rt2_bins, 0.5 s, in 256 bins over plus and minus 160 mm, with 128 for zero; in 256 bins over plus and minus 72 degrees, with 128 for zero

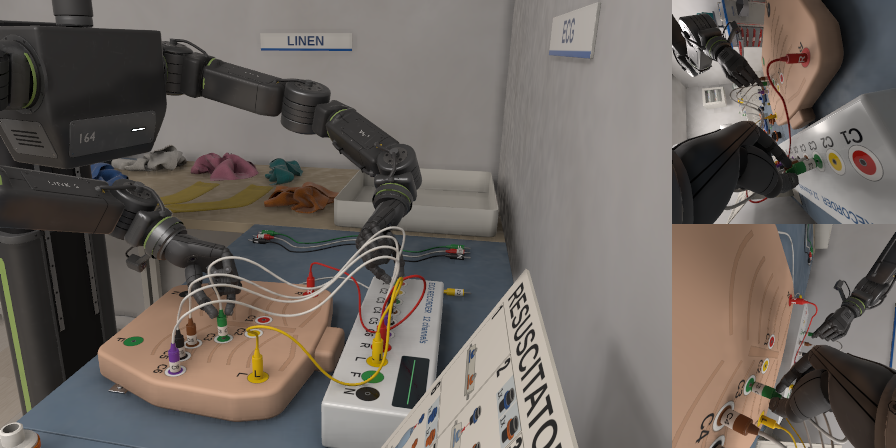R 490 -171 85, 63 -46 -63, 58 82 -2, 2, tips 13 28 104, 14 49 106, 5 36 63, -8 34 56, -18 33 50. L 672 11 104, 65 -42 -64, 58 81 6, 2, tips 13 -29 105, 14 -50 105, 5 -37 62, -9 -34 55, -18 -32 50. Base. Camera 955 -721 431, -44 85 -30, 89 46 0

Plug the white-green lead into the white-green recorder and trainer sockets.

0 129 128 126 128 128 128 255 130 138 124 130 117 123 128 128 126 128 128 127 128 128 127 129 129 126 128 128 128 255 129 120 125 129 136 125 128 128 127 128 128 127 128 128 128 128 128 128
